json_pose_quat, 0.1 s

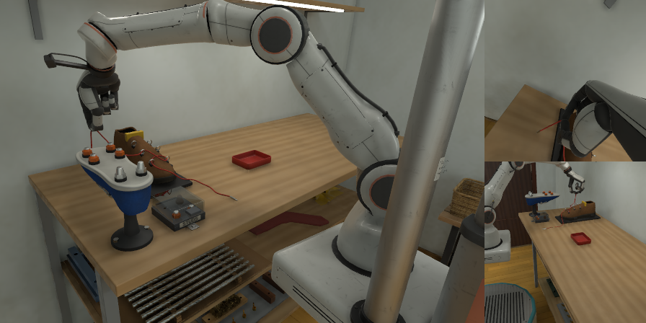R 719 407 157, 0 0 -100, 100 -5 0, 0, tips 25 56 155, 27 74 157, 9 63 92, -14 60 82, -31 58 74. Base. Camera -253 597 445, 75 -55 -37, -58 -82 4
{"arm": {"position": [0.719, 0.407, 0.157], "rotation": [0.001, -0.724, -0.690, 0.001], "gripper": 0.000, "thumb": [0.025, 0.056, 0.155], "index": [0.027, 0.074, 0.157], "middle": [0.009, 0.063, 0.092], "ring": [-0.014, 0.060, 0.082], "little": [-0.031, 0.058, 0.074]}, "base": [0.000, 0.000, 0.000]}

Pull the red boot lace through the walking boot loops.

{"arm": {"position": [0.721, 0.397, 0.153], "rotation": [0.001, -0.720, -0.693, 0.001], "thumb": [0.025, 0.060, 0.152], "index": [0.028, 0.068, 0.154], "ring": [-0.015, 0.060, 0.081], "little": [-0.030, 0.058, 0.075]}}
